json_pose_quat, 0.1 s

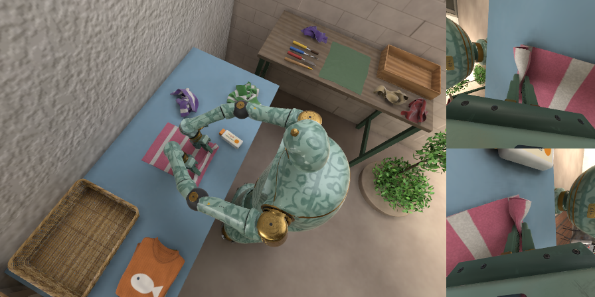R 459 -72 27, -67 0 -74, -74 1 67, 7. L 460 76 28, -67 0 -74, 74 0 -67, 8. Base. Camera 295 417 1148, 8 -43 -90, -90 -42 12
{"right": {"position": [0.459, -0.072, 0.027], "rotation": [0.257, 0.659, -0.661, -0.252], "gripper": 0.007}, "left": {"position": [0.460, 0.076, 0.028], "rotation": [0.252, -0.659, -0.662, 0.254], "gripper": 0.008}, "base": [0.000, 0.000, 0.000]}

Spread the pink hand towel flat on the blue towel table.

{"right": {"position": [0.457, -0.072, 0.027], "rotation": [0.246, 0.663, -0.667, -0.235], "gripper": 0.004}, "left": {"position": [0.459, 0.076, 0.028], "rotation": [0.237, -0.664, -0.668, 0.238], "gripper": 0.005}}
